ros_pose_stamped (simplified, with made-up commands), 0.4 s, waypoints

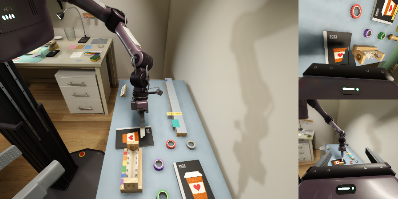R 363 -320 414, 27 96 -7, 92 -24 31, 110. L 459 51 100, 13 -41 -90, 29 -86 43, 0. Base. Camera 547 -402 628, -10 77 -63, 99 16 3
right_pose: {position: {x: 0.3634, y: -0.3197, z: 0.4136}, orientation: {x: -0.505, y: -0.528, z: -0.603, w: 0.319}}
right_gripper: {position: 0.1100}
left_pose: {position: {x: 0.4594, y: 0.0506, z: 0.0996}, orientation: {x: 0.963, y: 0.157, z: 0.032, w: 0.216}}
left_gripper: {position: 0.0000}
base: {forward: 0.0000, left: 0.0000, turn_left: 0.000}

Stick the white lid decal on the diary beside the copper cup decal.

right_pose: {position: {x: 0.3630, y: -0.3187, z: 0.4139}, orientation: {x: -0.505, y: -0.529, z: -0.603, w: 0.319}}
left_pose: {position: {x: 0.4587, y: 0.0343, z: 0.0936}, orientation: {x: 0.965, y: 0.139, z: 0.031, w: 0.218}}
base: {forward: -0.0003, left: -0.0002, turn_left: 0.000}
